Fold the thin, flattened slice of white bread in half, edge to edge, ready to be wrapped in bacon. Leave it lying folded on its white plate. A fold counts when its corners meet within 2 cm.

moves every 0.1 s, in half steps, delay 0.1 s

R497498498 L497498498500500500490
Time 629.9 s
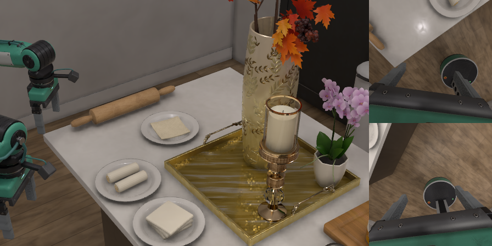C534 R412715480500600500483500401110e364671400 L401738606500600501483501401110e319700646

L508500503500498497500
L526506512502494494481
L546512522502490491500
L563518530502488487490
L575522537502484484500
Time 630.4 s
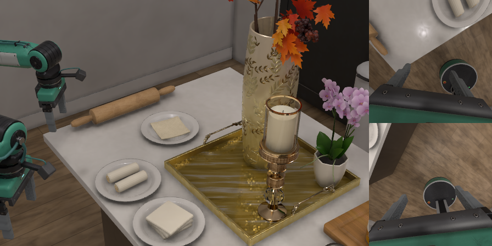C534 R412715479499600500483500401110e364671400 L408740610505600501488502401081e321699645

L584524541502482481491
L587524543503482480500
L587524543503482480490
L587524543503482480500
L589522545504482478490
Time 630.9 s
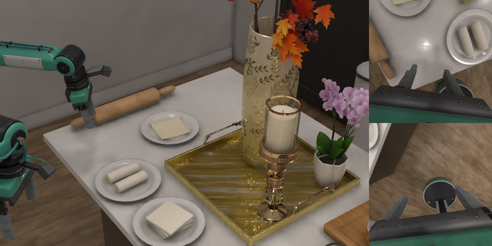C534 R412715480499600500483500401110e364671400 L432747622521598505505504400061e329698642

L589522545504480478500e550494477
L589522545503480480490e552492474
L589522545503482480500
L589522545503482480490
L588524546503480480500
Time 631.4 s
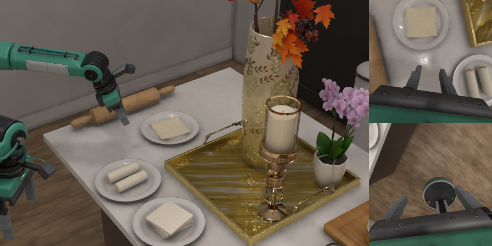C534 R412715479499600500483500401110e364671400 L459755636537592514525504403031e345698634

L586522545503480480490
L583520543503482480500
L577518538504484481500
L562514531502486484500
L548510523502490487500
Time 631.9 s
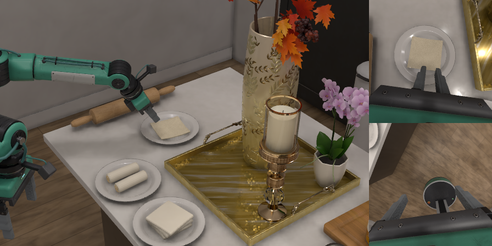C534 R412716479499600500483500401110e364671400 L480762647549585522540501408021e361702623

L532506517502492491500e540510457
L518502509502494494500
L508496503
hold
hold
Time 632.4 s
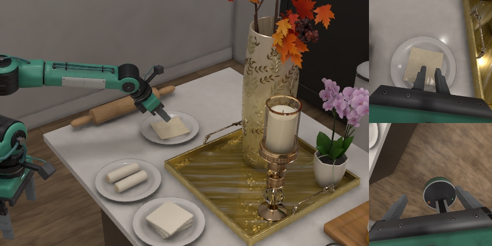C534 R412716479499600500483500401110e364671400 L486763650551582525544500410021e367704617

hold
hold
hold
L494494495
L492492497
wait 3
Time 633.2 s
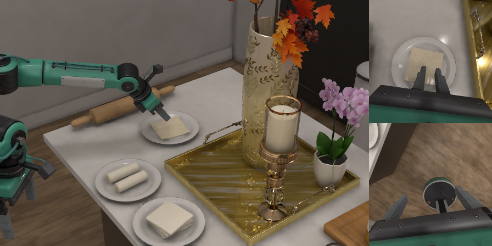C534 R412715479499600500483500401110e364671400 L485762650551582525544500410021e366703618

L492500507500500497500
L487504520496502495500
L482514534495502494500
L480524540496502492500
L480532540498502493500
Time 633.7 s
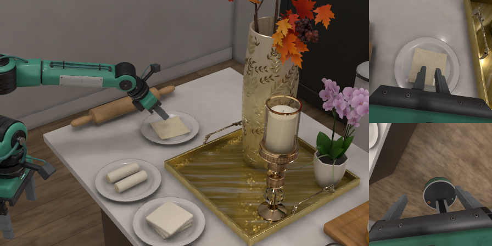C534 R412715479499600500483500401110e364671400 L484764655554581523543497410021e364705620

L481536536496502495500
L484534525496502495500
L486526519498502496500
L491518508500500497500
L494512501
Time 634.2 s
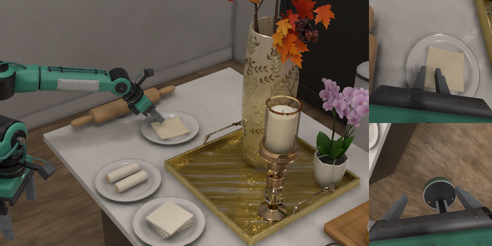C534 R412715479499600500483500401110e364671400 L480774664558579520541493409021e361711622

L497508498
L497504498
L495502496
hold
hold
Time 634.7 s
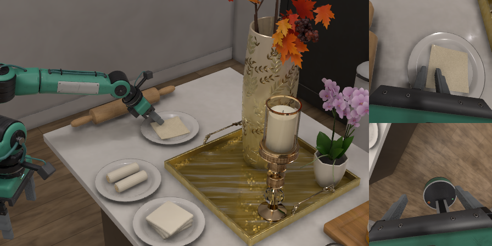C534 R412715479499600500483500401110e364671400 L479776664559578520541492409021e362713622

L498502496
L498502496500500500496
L499500494
L499498494
L499498494502500501496
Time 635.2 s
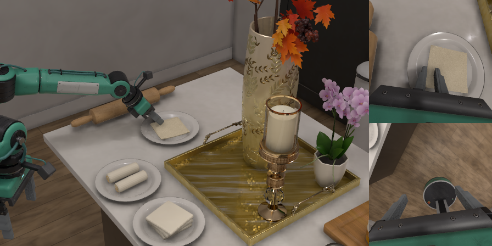C534 R412715479499600500483500401110e364671400 L480776664559578520541492409017e362713622

hold
hold
hold
L496498495499502502497
L496494495
L496492495500500500497
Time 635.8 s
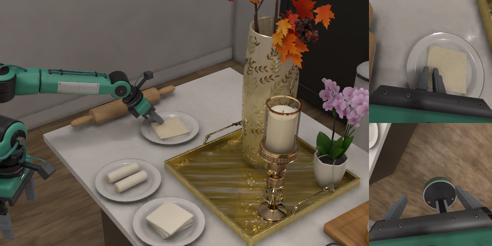C534 R412715479499600500483500401110e364671400 L480776664559579519540492409010e362713621

L498490493
L498492493500500500505
L498498493
L498502493
hold
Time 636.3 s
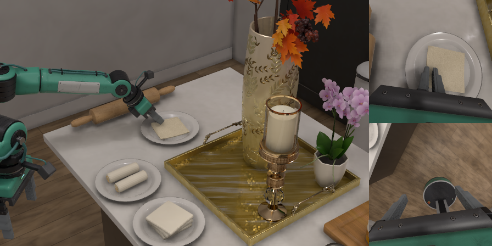C534 R412715479499600500483500401110e364671400 L480776663559579519541492409007e362712621

hold
hold
L497496498500500500495
hold
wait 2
L495494496
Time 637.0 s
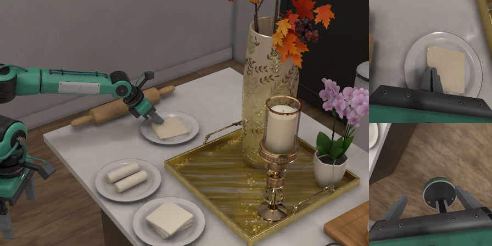C534 R412715479499600500483500401110e364671400 L480776663559579519541492409002e362713621

L495490496498500499500
L495484496497500498500
L495478496497500498500
L495480496497500498500
hold
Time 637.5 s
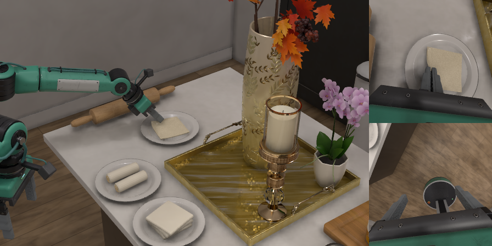C534 R412715480499600500483500401110e364671400 L480773663560578518540490409002e361712622

hold
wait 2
L499488492506500502500
L501478486512500504500
L503474480514500505500
L505478476512500507500
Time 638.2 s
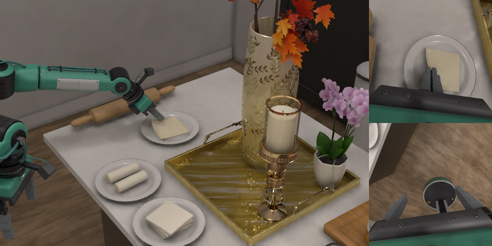C534 R412715480499600500483500401110e364671400 L481771661558578521541495409002e361709623

L509482472511500506500e520482480
L510486470509500504500e520486480
L511488466508500503500
L512494461508500503500
L510500460508500503500
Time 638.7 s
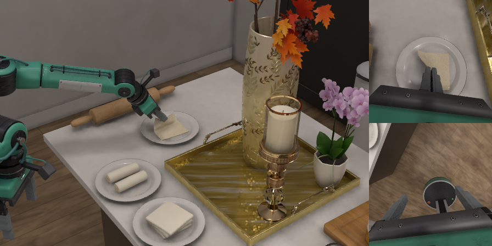C534 R412716479499600500483500401110e364672400 L484768654555579528541504409002e364706620

L511506458506500502500
L511510463504500501500
L510514467504500501500
L507514470
L506514475
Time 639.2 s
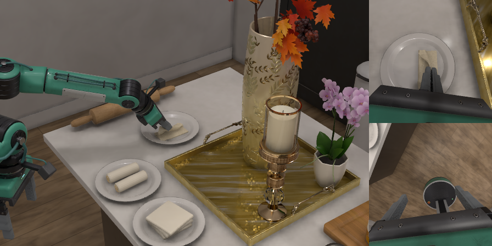C534 R412715479499600500483500401110e364672400 L488770645553578532540509409002e368706616

L503512480
L500508483
L499502492
hold
hold
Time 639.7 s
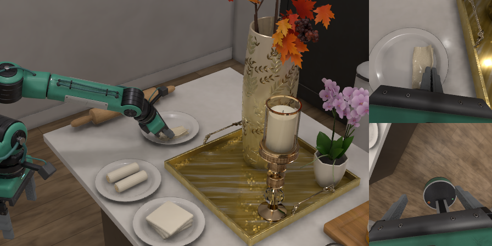C534 R412715479499600500483500401110e364671400 L490774640553578532540510409002e370708613

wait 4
L495496496500500500510
L495496496500500500509
hold
hold
L497492498
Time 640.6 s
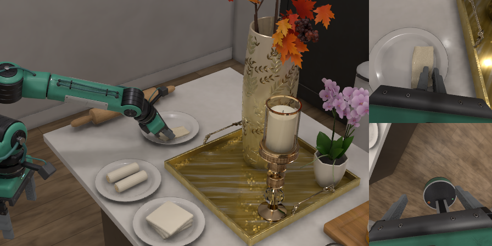C534 R412715479499600500483500401110e364671400 L490774640553578532540510409011e370708613

L495482496
L489470494
L477460488
L469456482
Re504502505 L468454483e479472522
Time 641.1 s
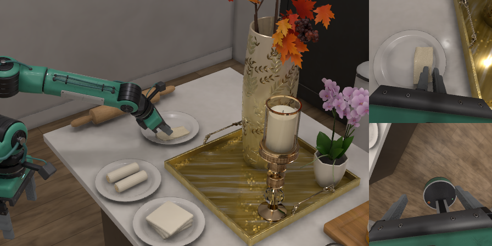C534 R412715479499600500483500401110e364671400 L487768639553578532540510409011e368705617

L474462485502500501500
L481474488
L489486492
hold
hold
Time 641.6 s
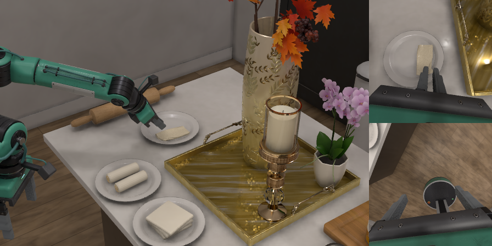C534 R412716479499600500483500401110e364671400 L483761636553578533540510409011e362699622

hold
hold
L500508500498500499497
L502520501498500499489
L504528505
L505532506498500499500
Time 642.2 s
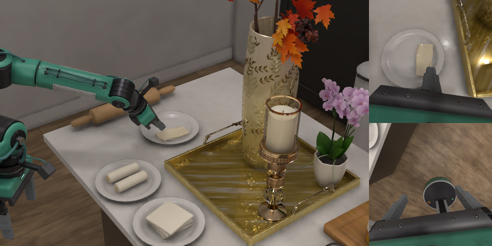C534 R412715479499600500483500401110e364671400 L483764637553578532541510409000e363700622

L503528502
L502520501
L500510500
L497504500
hold
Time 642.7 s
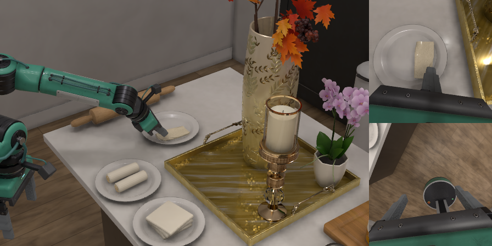C534 R412715479499600500483500401110e364671400 L485771638554578531541509409000e365704619

hold
hold
L501504498
L503512500
L503512500
L500508500
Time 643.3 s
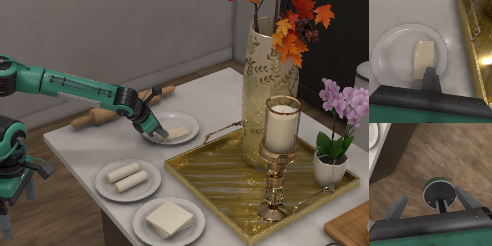C534 R412715479499600500483500401110e364671400 L485773638554578531540509409000e366705618

hold
L494498501
L493498502
L494498505
L492498507
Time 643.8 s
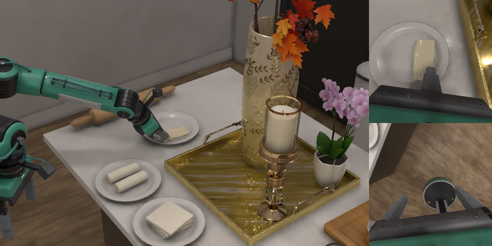C534 R412715479499600500483500401110e364671400 L486775639554578531540509409000e366706618

L492498507
hold
L496496499
hold
hold
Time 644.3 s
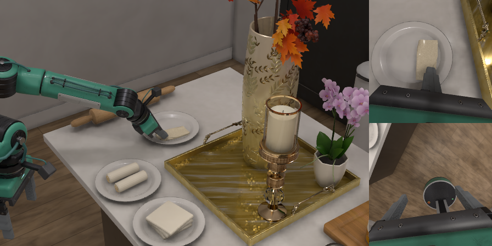C534 R412715479499600500483500401110e364671400 L485775640554578531540509409000e365706619

L497484498
L494470495500500500520
L477452488e485472516
L461438478500500500530
L454432475
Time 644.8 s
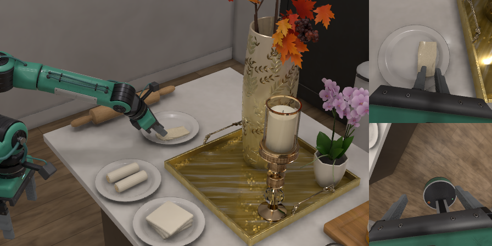C534 R413715480499600500483500401110e364671400 L482768639554578531540509409030e363703621

L454436475500500500520
L460444477
L469456482
L480472487
L489482492
